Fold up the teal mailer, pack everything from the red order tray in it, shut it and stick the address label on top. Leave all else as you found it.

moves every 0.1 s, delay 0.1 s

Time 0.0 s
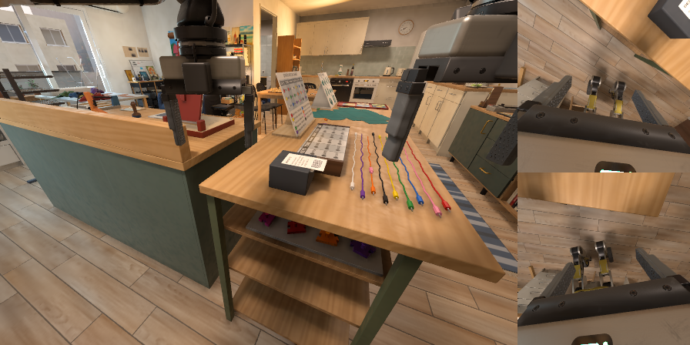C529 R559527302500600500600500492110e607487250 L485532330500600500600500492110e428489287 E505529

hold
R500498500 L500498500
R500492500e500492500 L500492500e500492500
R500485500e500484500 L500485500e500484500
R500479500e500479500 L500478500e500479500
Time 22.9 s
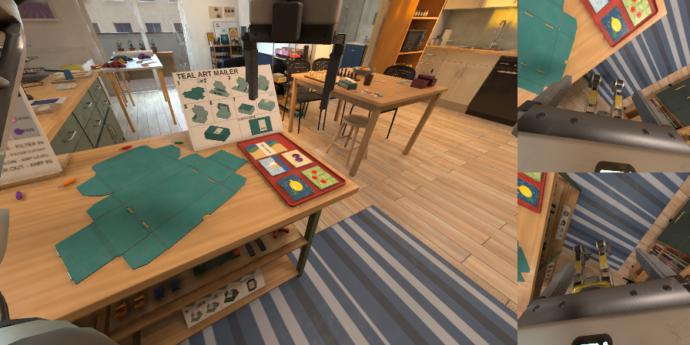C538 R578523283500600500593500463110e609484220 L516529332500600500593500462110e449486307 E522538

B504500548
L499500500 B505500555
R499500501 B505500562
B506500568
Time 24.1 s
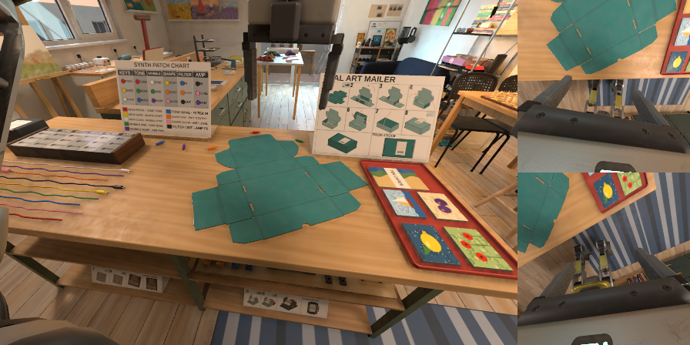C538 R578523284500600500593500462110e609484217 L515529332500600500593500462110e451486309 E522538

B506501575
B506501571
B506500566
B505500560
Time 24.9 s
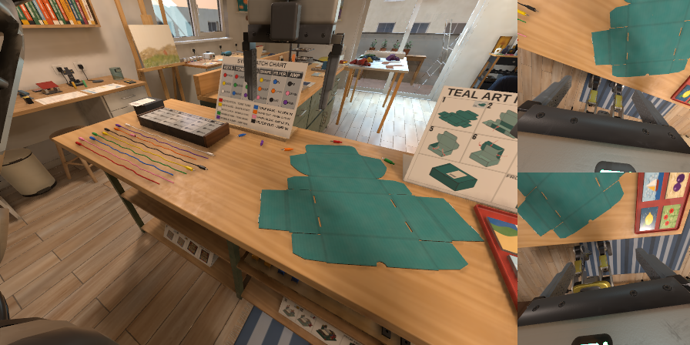C538 R578523284500600500593500462110e609484220 L515529332500600500593500462110e448486307 E522538

R501500499 B502500520
L501500499 B501500510
L502500500
hold
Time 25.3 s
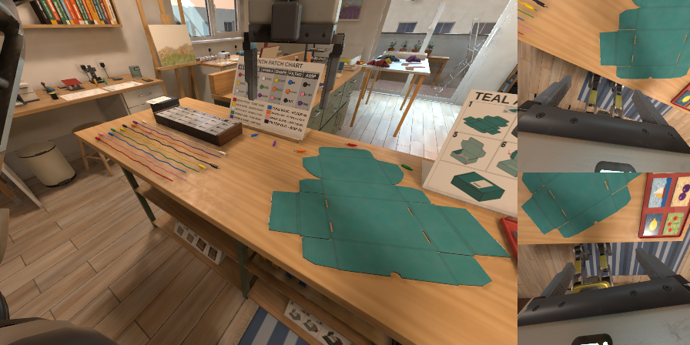C538 R578523283500600500593500463110e609484220 L516529332500600500593500462110e449486307 E522538

hold
R500500500
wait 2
E492502
E468509
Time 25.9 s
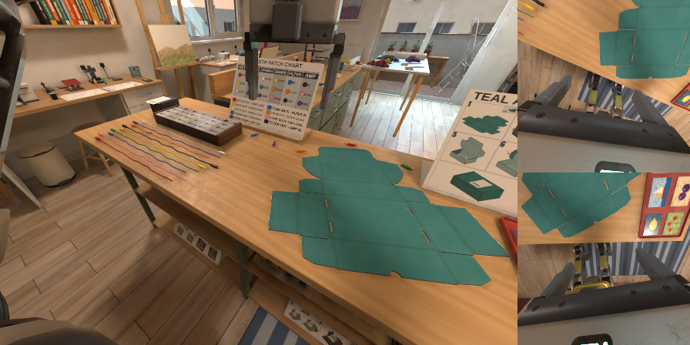C538 R578523283500600500593500463110e609484220 L516529332500600500593500463110e449486307 E522538

E438518
E416524
E413524
E434518
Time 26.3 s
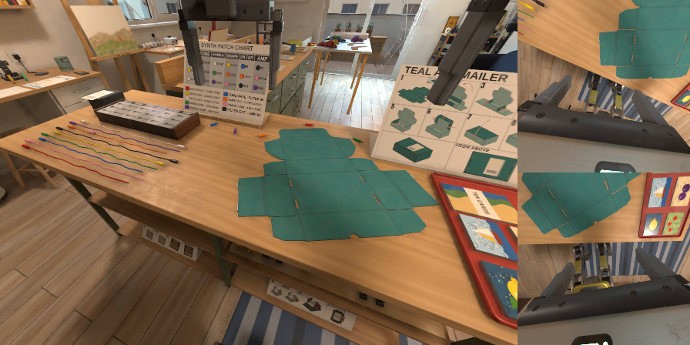C543 R558521304500600500600500492110e607482252 L485527331500600500600500492110e428484288 E504543

hold
hold
hold
hold
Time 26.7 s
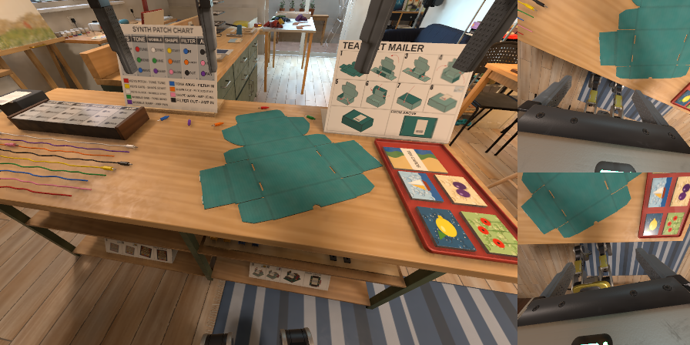C545 R548521310500600500600500505110e603481266 L471526328500600500600500505110e421484278 E497545

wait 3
R499500500
R496501500499500502500
R491503499498501505500
R486504497497502509500
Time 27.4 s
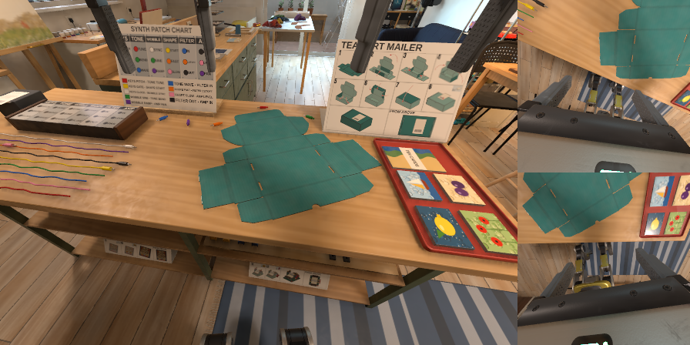C545 R546521310496600499600504504110e603482267 L471526328500600500600500505110e421484278 E497545

R480504495496503512500
R473504494494504515500
R467503493491506518500
R463499492489507521500e504509507
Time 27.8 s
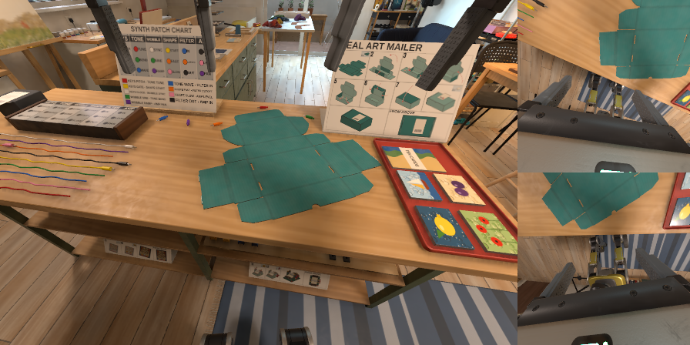C545 R535523308475596491597525497110e605485269 L471526328500600500600500505110e421484278 E497545

R460494491487509524500e505510507
R458489491483512526500e507514509
R458482493479514528500e508517510
R459474497476517530500
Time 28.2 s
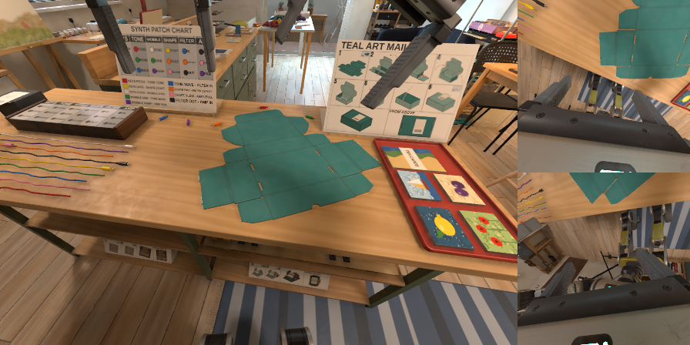C545 R517518304439576477579555472110e607490273 L471526328500600500600500505110e421484278 E497545

R462466502472519530500
R468460509467521530500
R476456519462523530500
R485455530458524529500
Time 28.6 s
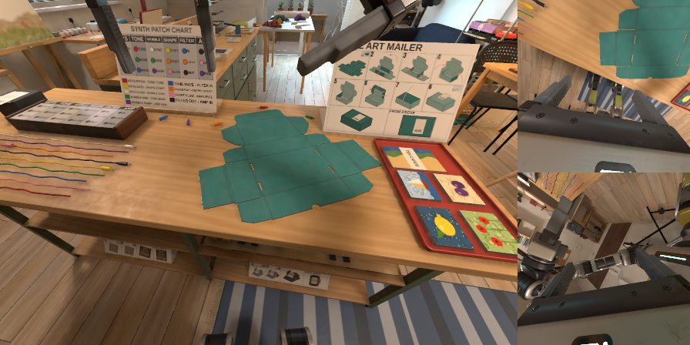C545 R504502308407529476537556425110e610499277 L471526328500600500600500505110e421484278 E497545

R496459541454524529500
R507467553449525528500
R517480563445525526500
R525495569442523525500
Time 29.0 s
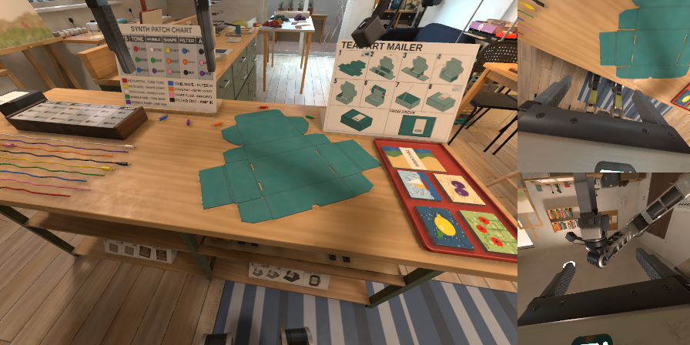C545 R505488330402483510492492401110e614509279 L471526328500600500600500505110e421484278 E497545

R532514571440522524500
R536533569438522522500
R536549563437521520500
R534561553438520519500
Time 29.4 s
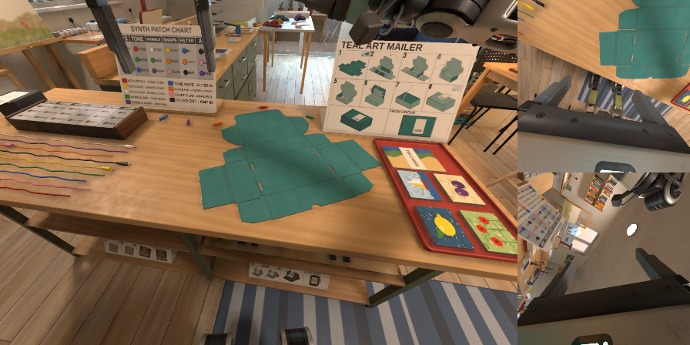C545 R518497355417481552481421442110e617517280 L471526328500600500600500505110e421484278 E497545

R530570543439520518500
R527574533441520518500
R523573523444521517500e494513510
R520570514448523515500e491513513
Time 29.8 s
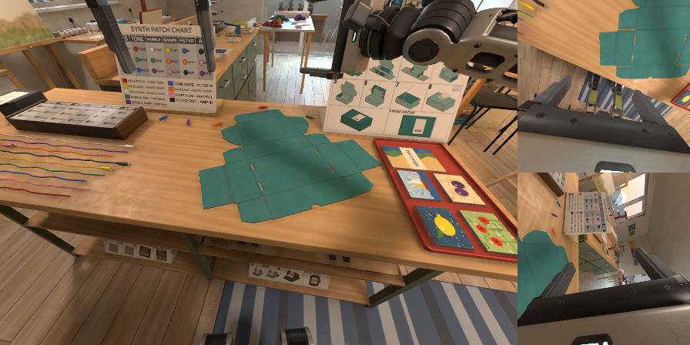C545 R531531373439526575508408538110e616525282 L471526328500600500600500505110e421484278 E497545

R518566507451525513500e489510514
R516560501454526511500e487505514
R515554495458527508500e486504514
R514548490462528505500e485506515
